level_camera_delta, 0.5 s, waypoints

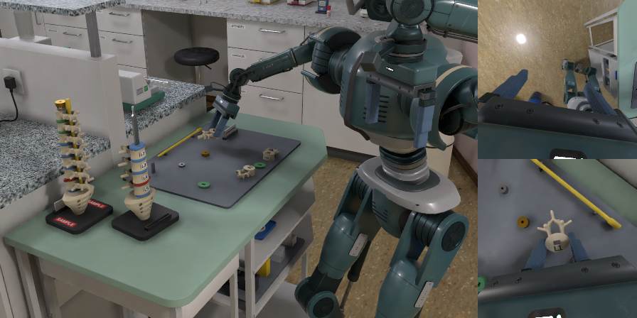R -103 779 1819, -44 88 -19, -39 0 92, 43. L 257 377 881, 0 100 0, -46 0 89, 110. Base. Camera 1639, -1 44 90, 100 2 0

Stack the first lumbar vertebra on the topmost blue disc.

R442377367500536499496 L500500500 B500500500
